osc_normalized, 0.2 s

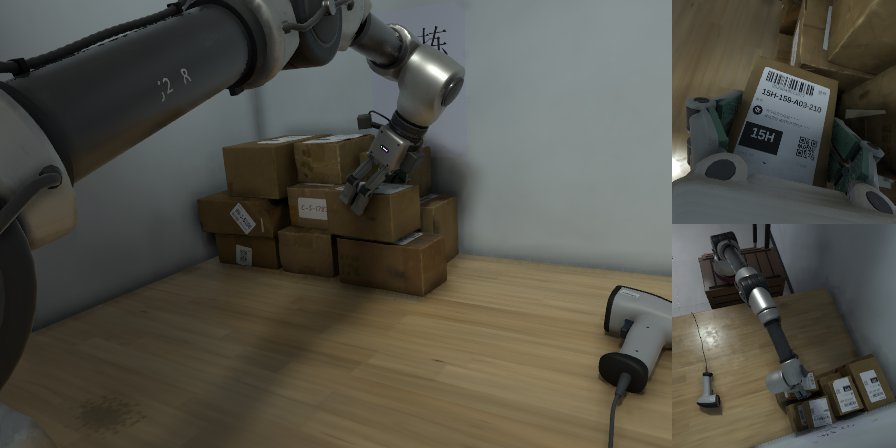R 1043 119 911, 4 57 -82, 100 -8 -1, 99. Camera 215 -380 1115, 79 55 -25, 55 -83 -8

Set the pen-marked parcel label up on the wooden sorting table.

[-0.017, -0.003, 0.113, 0.000, 0.000, 0.000, -0.59]
